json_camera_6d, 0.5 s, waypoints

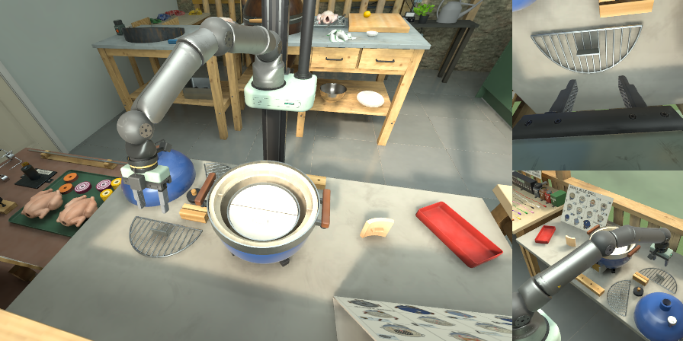R -285 98 648, -3 89 46, 97 14 -21, 64. Base. Camera 644, -4 -73 -68
{"arm": {"position": [-0.285, 0.098, 0.648], "rotation": [0.249, -0.441, 0.862, 0.968, 0.137, -0.209], "gripper": 0.064}, "base": [0.000, 0.000, 0.000]}

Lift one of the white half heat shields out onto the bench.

{"arm": {"position": [-0.178, 0.023, 0.592], "rotation": [0.248, -0.446, 0.860, 0.968, 0.136, -0.209], "gripper": 0.064}, "base": [0.000, 0.000, 0.000]}
